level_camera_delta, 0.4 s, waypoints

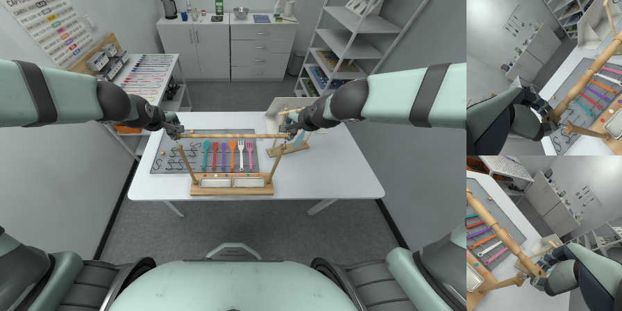R 192 398 365, 0 100 -1, 1 1 100, 15, tips 13 25 104, 20 53 106, 5 53 105, -8 36 46. L -197 394 362, 0 100 0, -1 0 -100, 15, tips 13 -25 104, 20 -52 105, 5 -52 105, -8 -36 47. Base. Head 0 55. Camera 807, 0 82 57, 100 0 0

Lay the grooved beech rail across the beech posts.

R499503500500501500485t502518494i498491497m499492496r500499501 L499502500499501500485t499483495i498509497m500508497r500500500 B500500500
